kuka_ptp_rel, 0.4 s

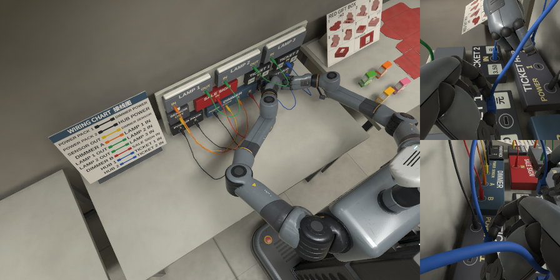R joints 26 51 -37 66 -35 31 29, 704 -281 79, 81 5 -58, 10 97 23, 3, tips 16 35 107, 25 63 109, 6 45 64, -14 43 57. L joints 68 27 -80 76 0 -19 24, 706 -135 179, 82 -8 -57, -6 98 -21, 4, tips 16 -32 108, 25 -60 110, 6 -45 63, -14 -43 57. Torso joints 641. Base. Camera 156 520 1279, 36 -23 -90, -54 -84 0

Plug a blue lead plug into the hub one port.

R: PTP_REL {A1 2.54, A2 -5.54, A3 -0.66, A4 -8.03, A5 0.97, A6 1.85, A7 -4.74}
R: GRIP(0.0)
L: PTP_REL {A1 -3.39, A2 -5.68, A3 3.24, A4 -9.24, A5 -4.86, A6 4.30, A7 -1.19}
L: GRIP(0.0)
